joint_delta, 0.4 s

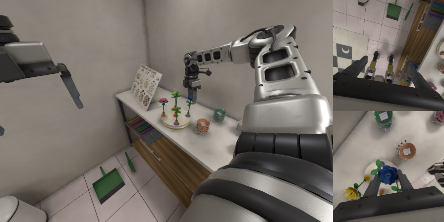R joints -34 117 13 73 -68 78 114, 403 -573 196, -7 -12 -99, -85 52 0, 47. L joints 125 9 -95 79 124 -97 71, 403 -14 371, 0 0 -100, 0 -100 0, 110. Torso joints 411. Base. Head -45 35. Camera 102 -62 502, 58 -58 -57, -71 -71 0

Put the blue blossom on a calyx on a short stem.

R387536547382553486432490
